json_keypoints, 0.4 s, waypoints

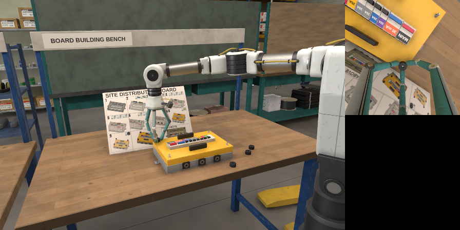R 671 41 76, 0 0 -100, 44 90 0, 24, tips 0 -18 199, 16 10 200, -16 9 199. Base. Camera -21 723 497, 63 -72 -30, -76 -65 -3
{"arm": {"points": [670.9, 41.1, 196.4, 660.9, 21.5, 76.4, 680.1, 60.9, 76.4], "thumb": [0.0, -17.7, 199.3], "index": [16.1, 10.0, 199.7], "middle": [-15.8, 9.1, 199.4]}, "base": [0.0, 0.0, 0.000]}

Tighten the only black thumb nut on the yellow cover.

{"arm": {"points": [670.9, 41.1, 195.9, 681.5, 18.1, 75.9, 659.1, 63.8, 76.0], "thumb": [0.0, -21.7, 199.3], "index": [19.1, 11.0, 199.7], "middle": [-18.8, 11.1, 199.4]}, "base": [0.0, -0.1, 0.000]}
